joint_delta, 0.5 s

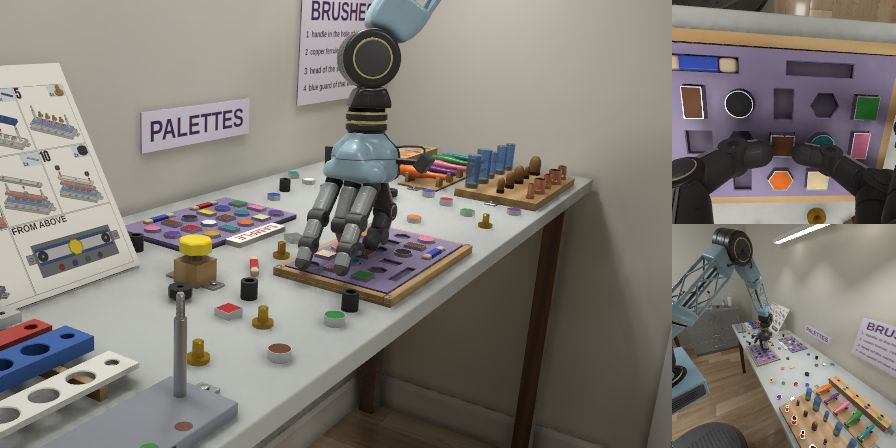R joints 6 40 18 112 -11 33 -53, 648 117 16, -6 9 -99, 33 94 6, 16, tips 0 -23 158, 30 116 164, 0 17 160, -30 116 164. Torso joints 450. Camera 489 1177 375, 18 -94 -29, -98 -21 6

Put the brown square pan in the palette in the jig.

R501498501500500502500502t500499500i500500500m500501500r500501499
